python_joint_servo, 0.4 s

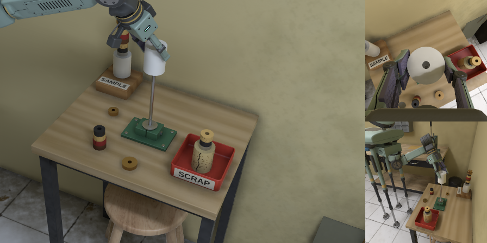R joints -52 108 62 106 91 88 131, 772 -66 292, 56 -10 -82, -19 -98 -1, 55. Torso joints 560. Camera -56 -686 920, 66 41 -64, 59 -80 10
arm.servo_j([-0.901, 1.883, 1.080, 1.857, 1.586, 1.534, 2.292])
arm.gripper.move(0.055)
torso.move(0.560)

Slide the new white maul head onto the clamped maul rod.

arm.servo_j([-0.919, 1.837, 1.134, 1.927, 1.637, 1.490, 2.256])
arm.gripper.move(0.046)
